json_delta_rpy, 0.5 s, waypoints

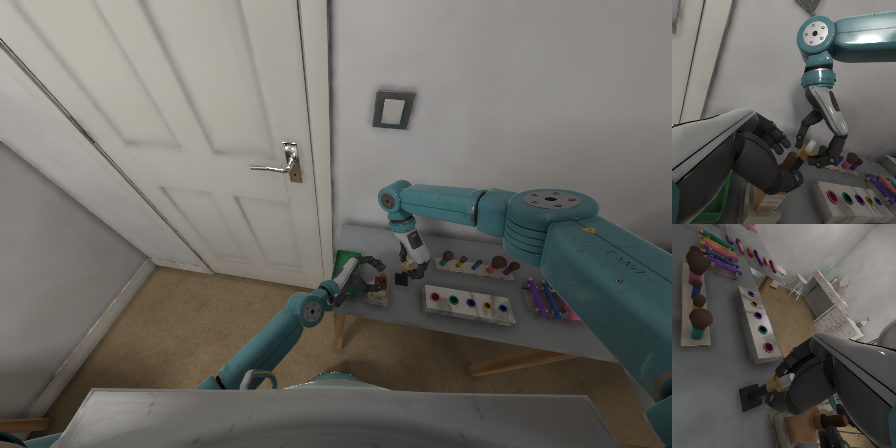R 433 -206 99, 0 0 -100, -87 -50 -1, 28, tips 16 25 125, 21 67 126, 3 67 126. L 387 -117 121, 0 -94 -34, -100 0 -1, 38, tips 15 -21 124, 21 -73 125, 4 -74 125. Base. Camera 119 1 678, 63 1 -78, 1 -100 0

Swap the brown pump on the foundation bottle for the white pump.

{"right": {"position": {"x": 1.0, "y": 0.0, "z": 25.1}, "rotation": {"roll": 0.0, "pitch": 0.0, "yaw": -0.1}, "grip": 0.36, "thumb": {"thumb_x": 0.0, "thumb_y": -3.0, "thumb_z": 0.0}, "index": {"index_x": 0.0, "index_y": 4.7, "index_z": 0.0}, "middle": {"middle_x": 1.0, "middle_y": 3.8, "middle_z": 0.0}}, "left": {"position": {"x": -0.1, "y": -0.1, "z": 0.1}, "grip": 0.40, "thumb": {"thumb_x": 0.0, "thumb_y": 0.3, "thumb_z": 0.0}, "index": {"index_x": 0.0, "index_y": -0.2, "index_z": 0.0}, "middle": {"middle_x": 0.0, "middle_y": 0.1, "middle_z": 0.0}}}
